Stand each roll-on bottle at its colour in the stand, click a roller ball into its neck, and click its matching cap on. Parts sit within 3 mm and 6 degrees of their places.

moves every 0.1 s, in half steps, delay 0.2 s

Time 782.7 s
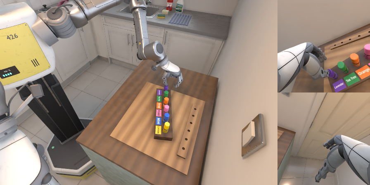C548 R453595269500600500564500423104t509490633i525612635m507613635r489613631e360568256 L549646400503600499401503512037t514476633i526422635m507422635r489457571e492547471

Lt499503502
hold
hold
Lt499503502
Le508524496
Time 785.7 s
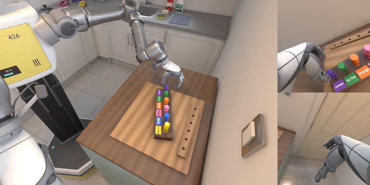C548 R455595269499600500564500423104t509490633i525612635m507613635r489613631e360567256 L549645400501600499401501513070t511495634i526409635m507409635r489457571e486574484

L434436489500500500500t499505500i500490500m500490500
L416438485t499508500i500491500m500490500
L408440483t499508499i500491499m500490500
L408450485
L412460487m500497500
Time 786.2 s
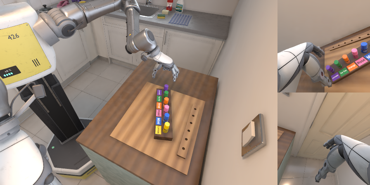C548 R454595269500600500564500423104t509490633i525612635m507613635r489613631e359567256 L534629397502600499401502513098t509507633i526392635m507392635r489457571e484559485

L432476489t500501500
L458490493
L476496500500498500500e500456486
L480500500500498500500e498420478
L480504496500502502500e500430474
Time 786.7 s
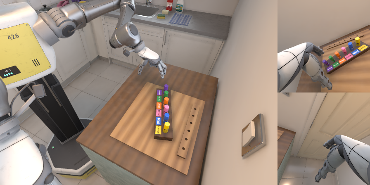C548 R454595269500600500564500423104t509490633i525612635m507613635r489613631e359567256 L517622394502600499401502513104t509510633i526388635m507387635r489457571e483558487

L484506494e504462480
L494504498e504486488
Le504494492
hold
hold
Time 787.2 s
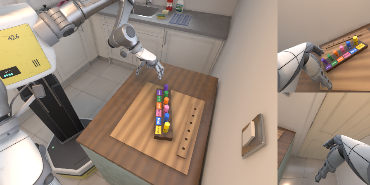C548 R454595269500600500564500423104t509490633i525612635m507613635r489613631e360568256 L514624393502600499401502513104t509510633i526388635m507387635r489457571e482547483

hold
hold
hold
L496498502
hold
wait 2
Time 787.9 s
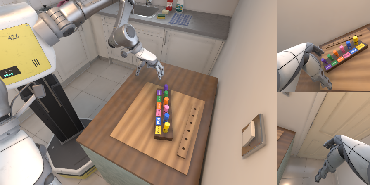C548 R454595269500600500564500423104t509490633i525612635m507613635r489613631e359568256 L515624393502600499401502513104t509510633i526388635m507387635r489457571e482547484

hold
hold
hold
hold
hold
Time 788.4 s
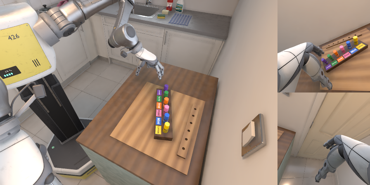C548 R454595269500600500564500423104t509490633i525612635m507613635r489613631e360568256 L514624394502600499401502513104t509510633i526388635m507387635r489457571e482547484

hold
hold
hold
hold
hold
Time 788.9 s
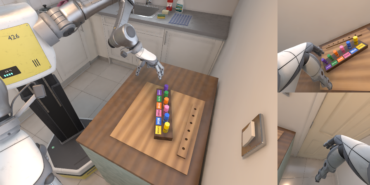C548 R454595269500600500564500423104t509490633i525612635m507613635r489613631e360568256 L514624394502600499401502513104t509510633i526388635m507387635r489457571e482547484

done
